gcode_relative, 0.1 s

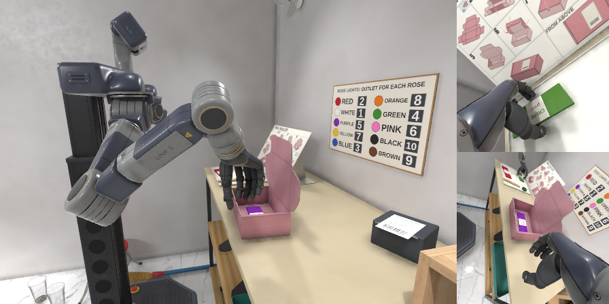R 334 -470 201, 0 0 -100, 64 77 0, 42, tips 15 18 124, 21 75 126, 4 75 126, -12 76 121, -27 77 109. L 604 399 18, 0 0 -100, -100 -1 0, 68, tips 15 -5 125, 23 -88 125, 6 -88 125, -10 -40 66, -22 -39 59. Base. Camera 220 -948 414, 20 96 -21, 98 -21 -2

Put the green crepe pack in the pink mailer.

T1 G91 G1 X0.0 Y0.0 Z0.0 A0.0 B0.0 C0.0 S41.4
T2 G91 G1 X0.0 Y0.0 Z0.0 A0.0 B0.0 C0.0 S58.2
T2 M100 (index) 0.0 1.1 0.0
